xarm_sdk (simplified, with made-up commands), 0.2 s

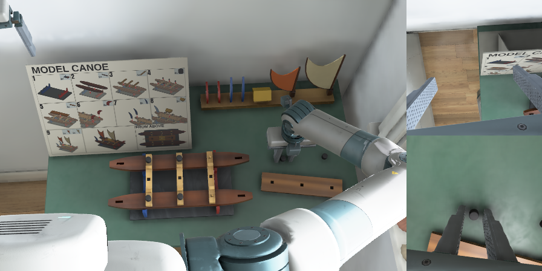R 478 -472 15, 0 1 -100, -9 -100 -1, 30. L 711 217 359, 0 0 -100, 0 -100 0, 128. Base. Camera -23 -158 1362, 41 -6 -91, -15 -99 0
right.set_servo_cartesian([477.9, -472.2, 15.3, -179.7, -0.1, -5.0])
right.set_gripper_position(199)
left.set_servo_cartesian([711.4, 216.6, 359.3, -179.9, 0.1, 0.0])
left.set_gripper_position(850)
base.move(0.0, 0.0, 0.0)

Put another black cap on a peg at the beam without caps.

right.set_servo_cartesian([478.1, -472.4, 13.0, -179.7, -0.1, -5.0])
left.set_servo_cartesian([711.2, 216.5, 359.4, -179.9, 0.1, 0.0])
base.move(0.1, 0.1, 0.0)
